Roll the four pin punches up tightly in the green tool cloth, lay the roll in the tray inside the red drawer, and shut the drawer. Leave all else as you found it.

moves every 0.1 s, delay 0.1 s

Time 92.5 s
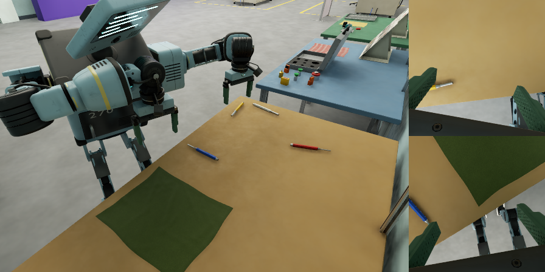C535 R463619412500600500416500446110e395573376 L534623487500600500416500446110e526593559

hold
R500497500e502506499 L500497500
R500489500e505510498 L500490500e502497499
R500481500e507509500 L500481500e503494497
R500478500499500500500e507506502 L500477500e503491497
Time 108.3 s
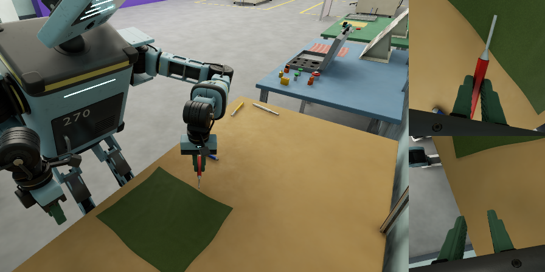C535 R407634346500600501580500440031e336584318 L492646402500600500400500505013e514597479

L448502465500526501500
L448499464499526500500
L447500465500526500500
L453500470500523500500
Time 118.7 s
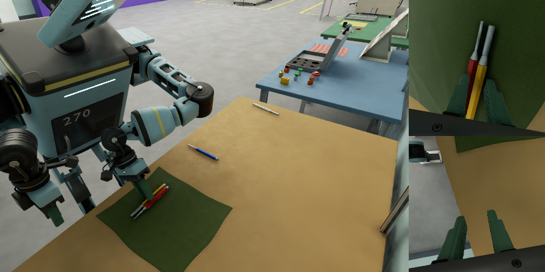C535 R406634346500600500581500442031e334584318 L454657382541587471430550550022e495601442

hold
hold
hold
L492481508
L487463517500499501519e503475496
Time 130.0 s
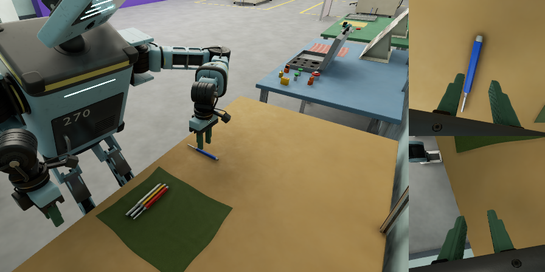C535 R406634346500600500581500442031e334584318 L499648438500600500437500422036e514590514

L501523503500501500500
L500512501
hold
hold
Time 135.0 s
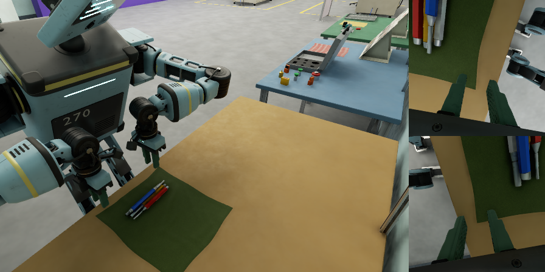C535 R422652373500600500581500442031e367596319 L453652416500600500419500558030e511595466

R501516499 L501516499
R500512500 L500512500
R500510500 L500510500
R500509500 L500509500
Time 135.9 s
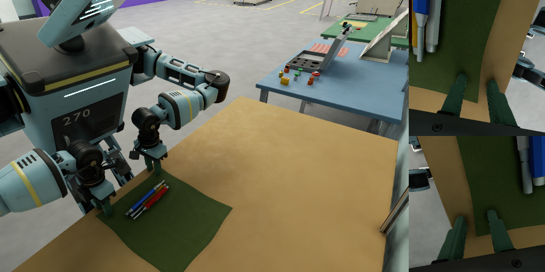C535 R422660373500600500581500442031e366601320 L453659415500600500419500558030e510600467

R501504500
R500504500
hold
hold
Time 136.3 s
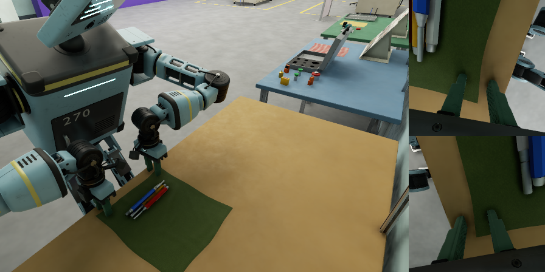C535 R422660373501600499581499442031e366600320 L453659415500600499419501558030e510600467

R500503499501500501491 L500504500501500501491
R501503499501500501483 L501503500501500501483
R501503499 L501503500
R500503500500500500493 L501503500500500500493
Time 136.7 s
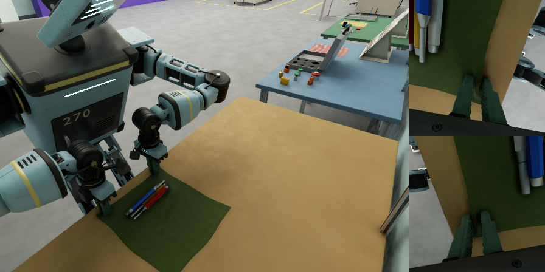C535 R423660373501600500581500442014e366600320 L454659415500600500419500558013e510600467

R500503499500500500493 L501503500500500500493
R500503499
L501502500
R501502499
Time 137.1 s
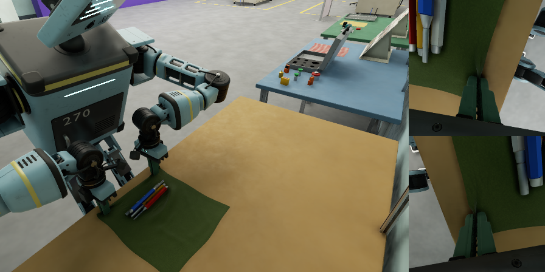C535 R423660373501600500581499442004e366600320 L454659415500600499419501558004e510600468

R501501498 L502502500
R501501498500500501495 L502501500
hold
L501501500501499500495
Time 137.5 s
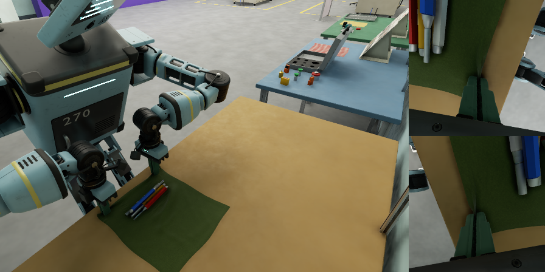C535 R424660372500600500581500442002e366600320 L454659414500600499419500559003e510600468

R500501500500500500500
L500501500500500500500
hold
hold
R505488496 L505488497
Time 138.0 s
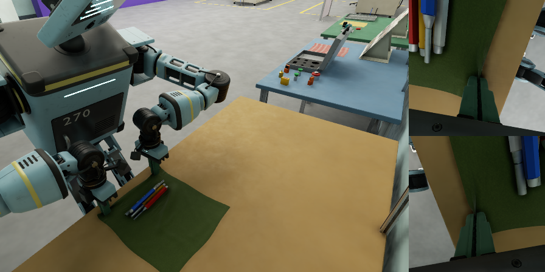C535 R424660372500600500581500442002e366600320 L455659414500600500419500558002e510600468

R511475492 L511475493
R517471488 L516471489
R520476486 L520476487e503481500
R524483483 L524483483e503484501
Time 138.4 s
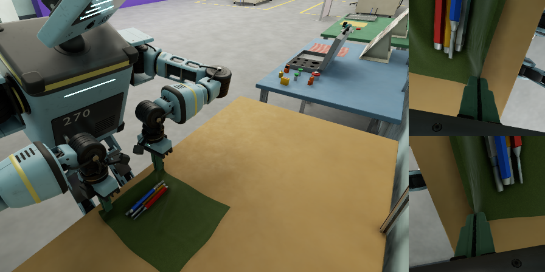C535 R429651368500600500581500442002e368596319 L459650411500600500419500558002e512595468

R526491481 L526491481
R526502481 L527503482
R524511482 L525512483
R518520486 L518520488
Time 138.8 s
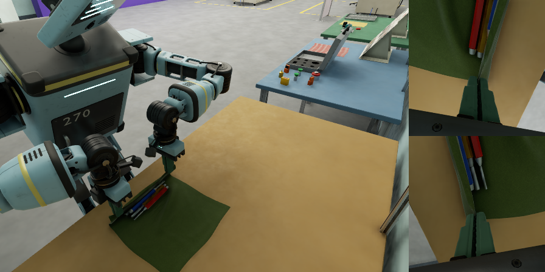C535 R440649361500600500581500442002e373593320 L470648403499600500419500558002e512591468

R511524492500500500520 L511523493500500499520
R505517496 L506517497
R502507498 L503507498
R502501499
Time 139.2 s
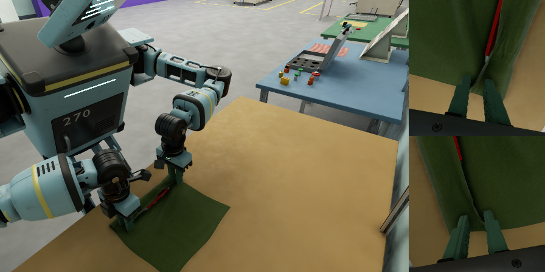C535 R444656357499600500581501442022e375597322 L475655400500600500419500558022e512595468

R503501498 L502501498
R511501493e506496501 L510501492
R520498486500500500508 L520499486500500500508
R527487481 L527488481
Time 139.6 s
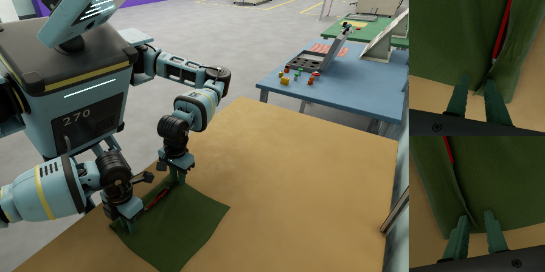C535 R448657355500600500581500442022e377597322 L478656398500600500419500558022e511595467

R530478479 L531478479e499484492
R534478475 L535478475e497485487
R538485472 L539485473e495489484
R541494470 L542494471
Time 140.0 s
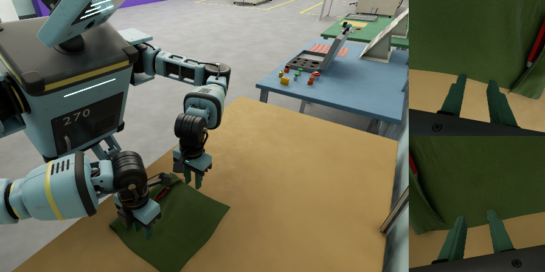C535 R461649345500600500581501442030e385592324 L492648388500600500419500558030e511591463

R543497470 L544497470
R540500472 L540500473
R536500474 L536500475
R528501480 L527501480
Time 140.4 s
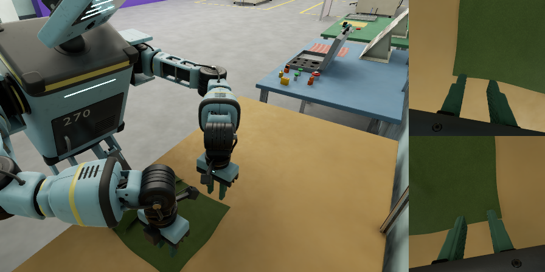C535 R477648334499600501581501442030e399591332 L507647377499600500419499558030e506589454

R514501490 L514501490
hold
hold
hold
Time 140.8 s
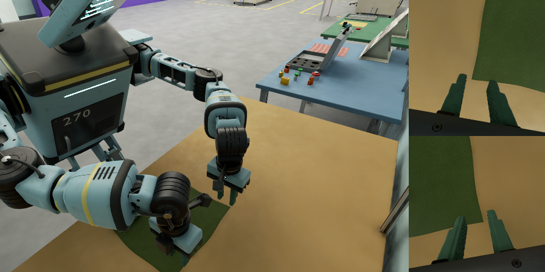C535 R484648329500600500581500442030e407590339 L514647372499600500419500558030e502589448

R500509500 L500509499
R500518500 L501518499
R500523500 L501522500
R501521500 L501521500
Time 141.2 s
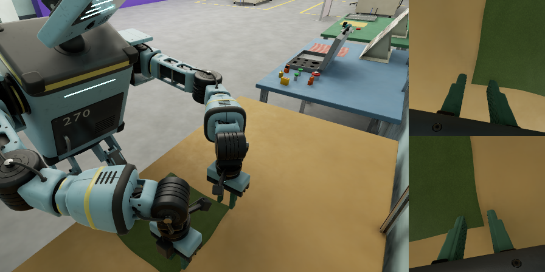C535 R484653329500600500581500442030e407592339 L515652371500600500419500558030e502591448

R500517500e501505502 L500516500e497505497
R500512500 L500512500e498502498
R500508500 L500509499
R500509500 L499510500
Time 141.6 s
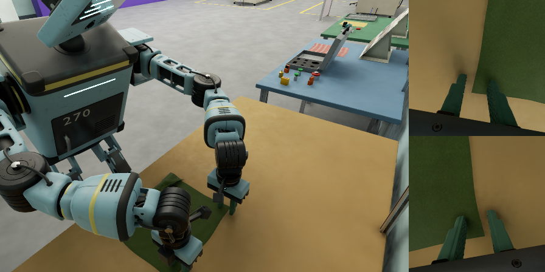C535 R484659329500600500581500442030e408595340 L515658371500600500419500558030e501594447

R500506500 L500506500
hold
hold
R500503500500500500491 L500504501500500500491
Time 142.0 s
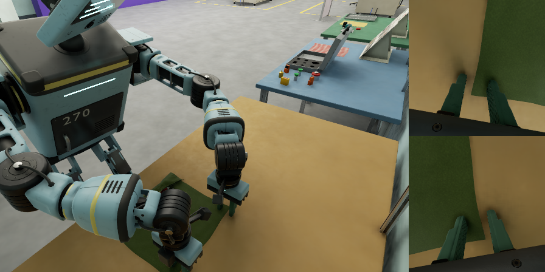C535 R484660329500600500581500442030e408596341 L515659371500600500419500558030e500595446

R499503500500500500483 L499503501500500500483
hold
R499502500500500500493 L500502500500500499493
R498502500500500500493 L500502501500500500493
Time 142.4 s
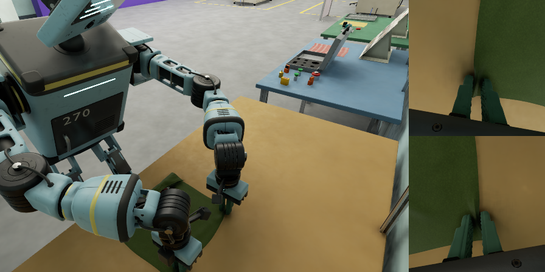C535 R484660329500600500582500442006e408596341 L514659371499600500419500558007e501595447

L500502501500500500500
R499502500500500500495 L499502501500500500495
R498501501 L499501501
L499501501
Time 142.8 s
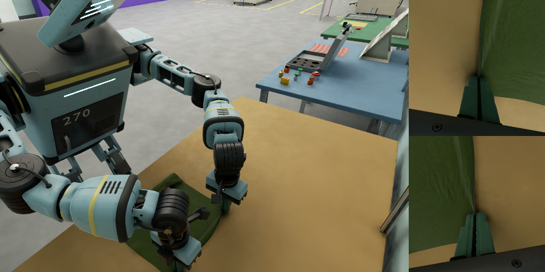C535 R483660330500600500582500442002e407596340 L514659372500600500419500558002e501595447

L499500501
R499500500
hold
hold
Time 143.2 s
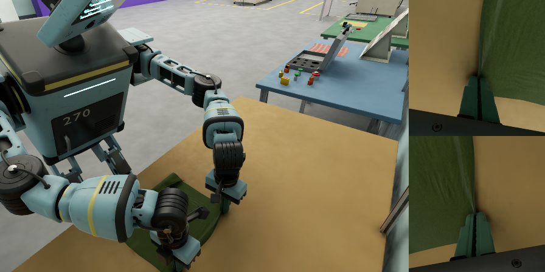C535 R483660330500600500582500442002e406596339 L514659372500600500419500558002e501595448

hold
R493481505 L494481505
R487461510 L486461510
R484450512 L483450512
R483451512e483476484 L482452512e510475514
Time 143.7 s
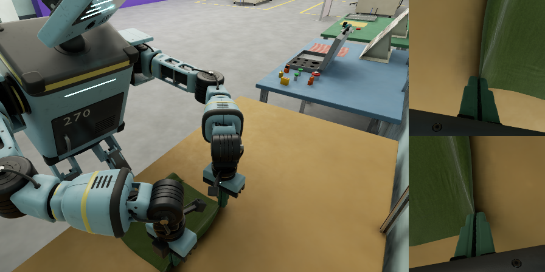C535 R480653332500600500582500442002e402593335 L511651374500600500419500558002e504591451

R482453513e483476486 L482454512e509475514
R479455515e483479487 L479456514e507477513
R474460519e482482488 L474460518
R470464522 L469464521
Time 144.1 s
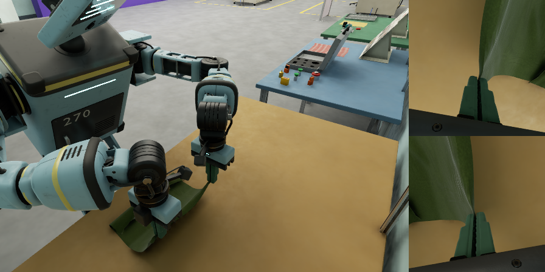C535 R472633337500600500582500442002e395583329 L503631380500600500419500558002e508581457

R467469524 L466469523
R465472525 L465472524500500501500
R462478527 L462478526
R461484529e478492491 L460484528e502490509
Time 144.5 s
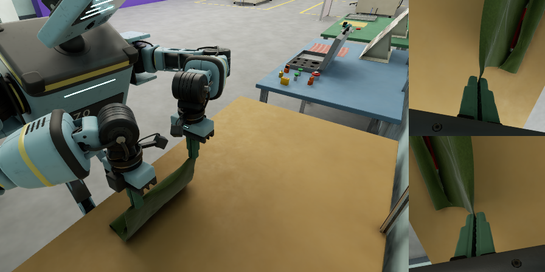C535 R458619347501600500582499442002e385578324 L489617390500600500419501558002e511575463

R459491530e478494492 L458490529e502492508
R458496531e479497493 L457496529e502495506
R458501531 L457502529e501498503
R458505530 L457505529
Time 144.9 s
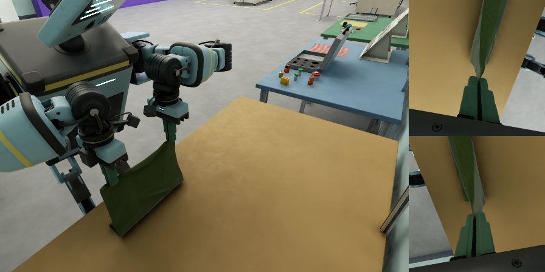C535 R441614360501600500582499442002e376576320 L472612402501600500419501558002e512572467

R460512529 L458511528
R462519528 L461519526
R470528523 L469528521
R478536516 L477536516
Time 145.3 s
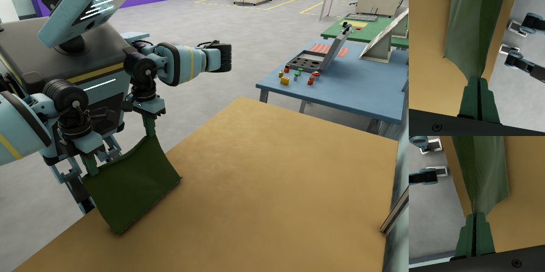C535 R424619372500600500582500442002e369578318 L454617415501600500419501558002e511573465

R488541509e494520499 L487541509
R495542503 L495542504
R499539501 L499540500e500522501
R500536500 L500536500e500520502
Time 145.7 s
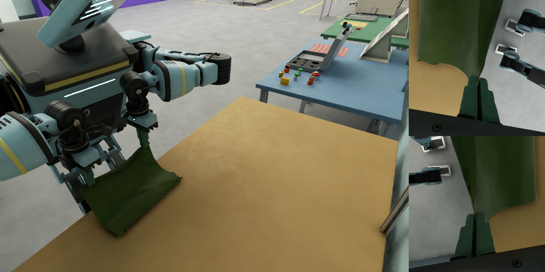C535 R417635376500600500581500442002e367586318 L448634419500600500419500558002e511583463

R501533500 L500533500e499518501
R500531500 L500531500
R500530500 L500530500
R500528500499500500520 L500527500500500500520
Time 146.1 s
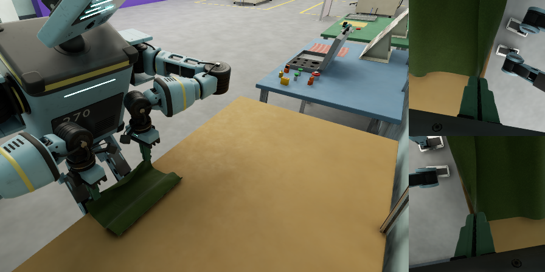C535 R417648377500600501582501442002e366595319 L448647419500600500419500558002e511591464

R500517500 L500517501
R499506501 L499507501
L499501501
R498499501 L498499501
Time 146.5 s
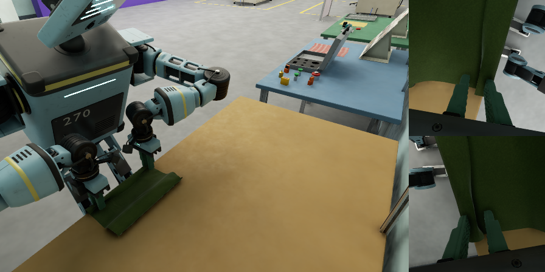C535 R417658377500600500582500442022e365599320 L448656419500600500419500558022e510596464

R495494503 L495494503
R495487504500500500540 L495486504500500500540
R506475496500500499540 L506475496500500500540
R521469486500500500540 L521469485500500500540
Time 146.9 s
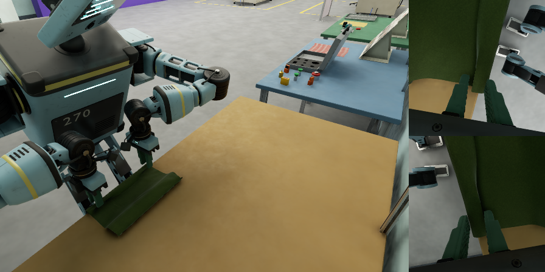C535 R416656378500600500582500442022e365598319 L446655420500600500419500558023e510595464

R533477476500501500533 L534478476500500500527
R541490471e512489501 L542491471
R544497468501500500500e514492502 L545497469
R542498470 L543498471
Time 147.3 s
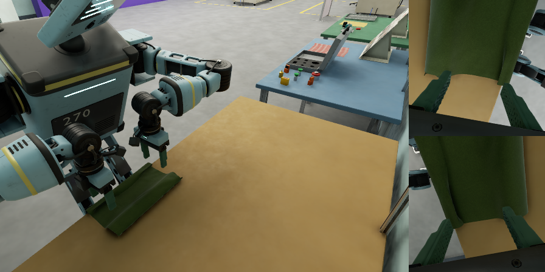C535 R428646369500600500581500441072e369592319 L459644411500600500419500558072e512588467

R526498481 L526499482
R509499494499500500500 L509499494
R500500500
L499500500
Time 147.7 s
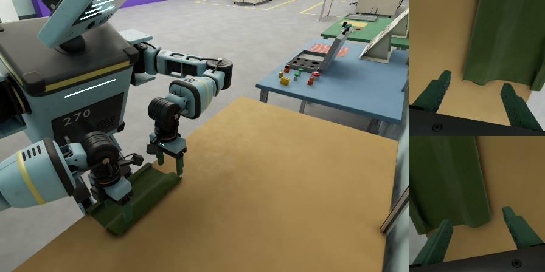C535 R440645361500600501581501442072e374591320 L471644403499600500419499558072e513587468

hold
hold
hold
L499501500
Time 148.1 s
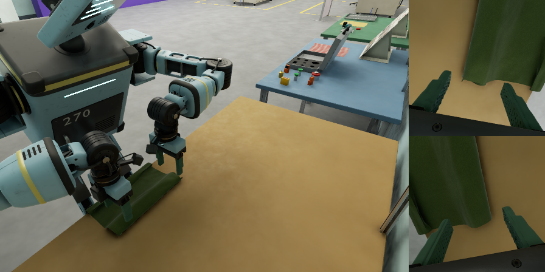C535 R440645361500600500581500442072e374591320 L470644403500600500419500558072e513587468

hold
hold
hold
R498514501 L498514502e500505501
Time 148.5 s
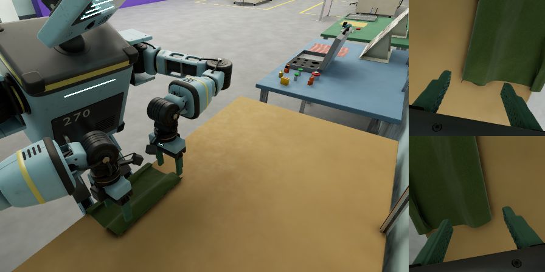C535 R440645361500600500581500442072e373591320 L470644403500600500419500558072e512588468

R497528502 L497528503e499511500
R497529502 L497529502
R499521501 L499520500
R500517500 L500517500
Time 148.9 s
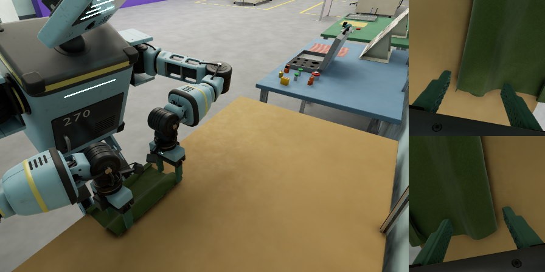C535 R439655361500600500581500442072e373595320 L469654404500600500419500558072e512591468

R500516500500500500460 L500516500500500500460
R500509500500500500460 L500510500500500500460
R500502500500500500460 L500502500500500500460
R500499500500500500460 L500498500500500500490
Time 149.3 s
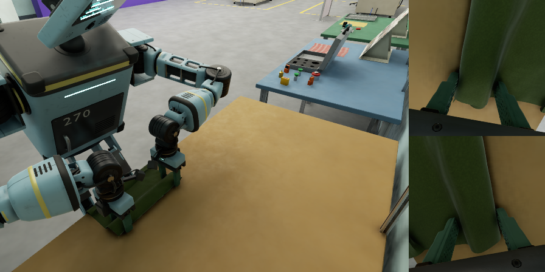C535 R439660361500600500581500442048e373599321 L469659404500600500419500558045e512595468

R500498500500500500490 L500498500500500500490
R500498500500500500490 L501499500500500500490
R500499500500500500492 L501499500500500500490
R500499500500500500490 L500499500500500500490
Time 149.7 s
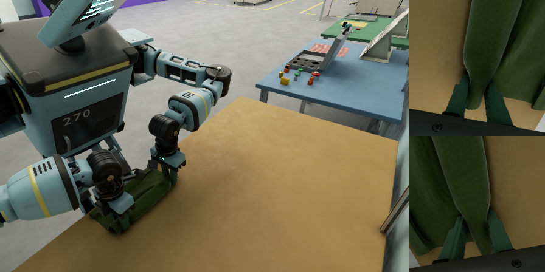C535 R439660361500600500581500442021e373598321 L469658404500600500419500558022e512595468

R500499500500500500493 L500498500500500500490
R500498500500500500492 L500498500500500500491
R500498500500500500495 L500499500500500500491
L500500500500500500495
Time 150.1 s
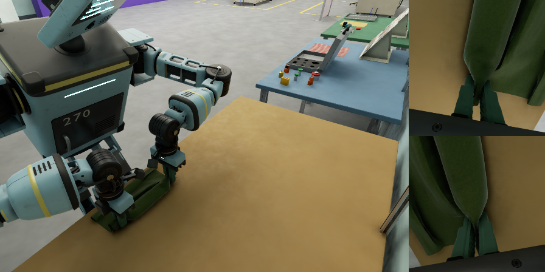C535 R439659361500600500581500442007e373598321 L469658404500600500419500558010e512594468

hold
hold
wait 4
L500499501
hold
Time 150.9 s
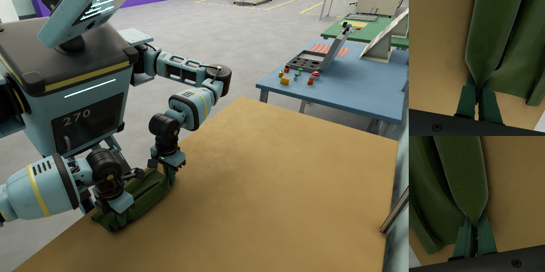C535 R439659362500600500581500442005e373598321 L469658404500600500419500558006e512594468

hold
hold
R501487499 L502487500
R504474499 L505474500
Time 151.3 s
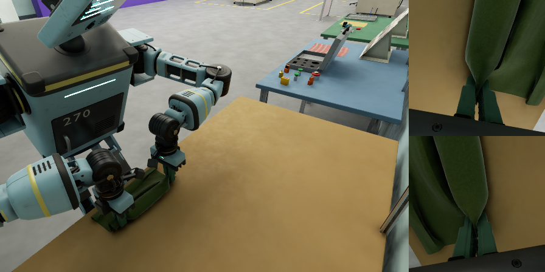C535 R439659361500600500581500442005e373598321 L469657404500600500419500558006e512594468

R515465497 L515465498
R526463495500499500490e521479504 L526462496
R534461493e525476506 L534461494500499500500
R536461492 L537462493
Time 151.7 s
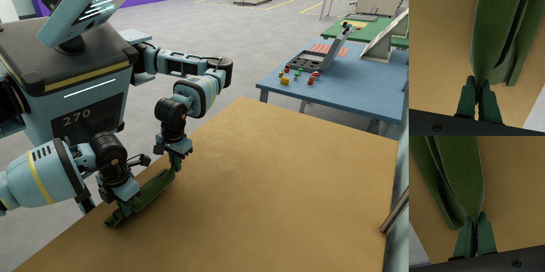C535 R447644360500600500582500442005e378592321 L477642403500600500419500558006e513587470

R537462492 L538462493
R536462493 L537461493e501478505
R533465495 L533465496
R527472497 L527472500
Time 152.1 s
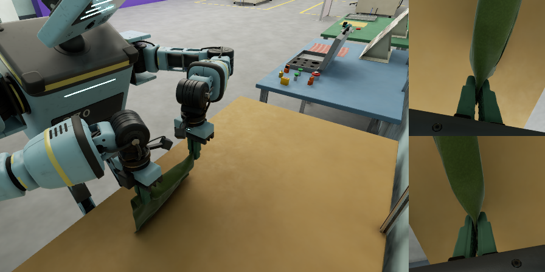C535 R462628357500600501582501442005e390583326 L493626399499600500418500558006e514579473

R507493505 L507494507500499500500
R486515513 L486514513
R475529517 L474527517
R473531517 L473529518
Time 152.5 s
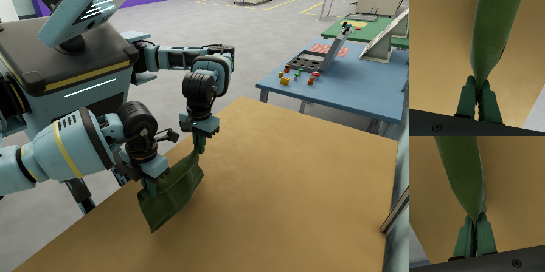C535 R465626359500600500582500442005e394581328 L495625402499600500418499557006e515577476

R473533517e485515492 L474532518e501513507
R474533517 L475533518
R475534516 L475534517
R476535516 L476534516
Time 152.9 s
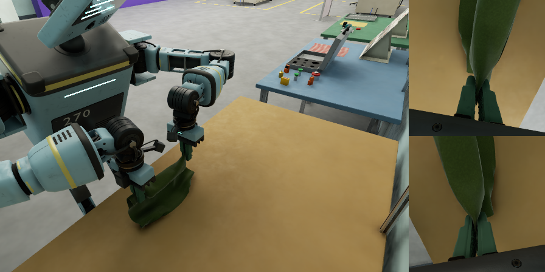C535 R454639367500600500582500442005e388588325 L484638409500600500418500557006e516583480

R478534514 L479533515
R481531513 L481530514
R485525510 L485525511
R488519508500500500529 L489519508500500500528
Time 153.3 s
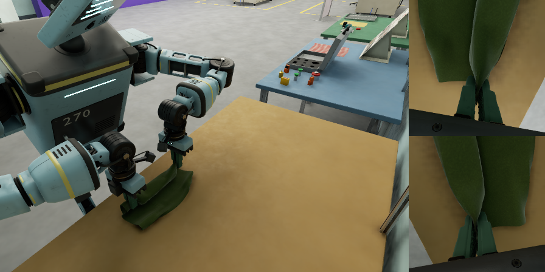C535 R444655374500600500582500442005e384596325 L474654416500600500418500557006e516591481

R493511504 L493510505
hold
hold
R500497501 L500498499e501495499
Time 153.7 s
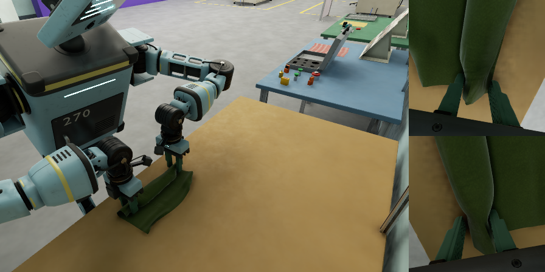C535 R442659375500600500582500442034e382600325 L472657418500600500418500557034e515595482

R500482501 L500483499
R502468500500500500496e504480498 L502468498500500500494
R512468495 L509468491500500500496
R523479491 L517479482
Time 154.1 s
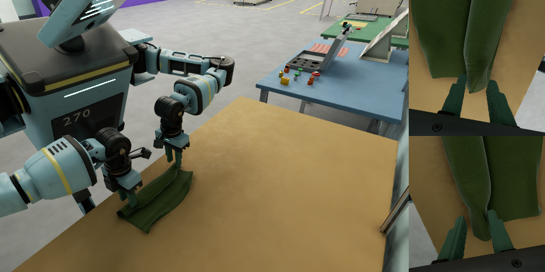C535 R442652375500600500582500442030e383595324 L472650418500600500418500557029e516590481

R532490487 L524490474
R537497484 L527498470
R539501484 L528501469
R536502485 L527502471
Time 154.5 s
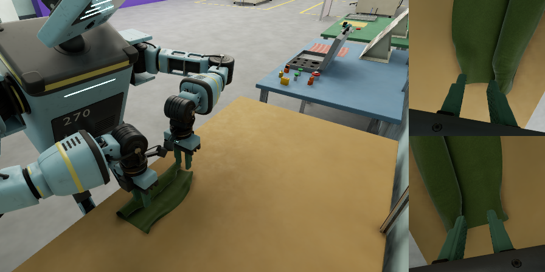C535 R457646369500600500582500442030e390592327 L483645406499600500418499557030e515587477

R522501491 L517501483
R508500497 L506501494
hold
hold
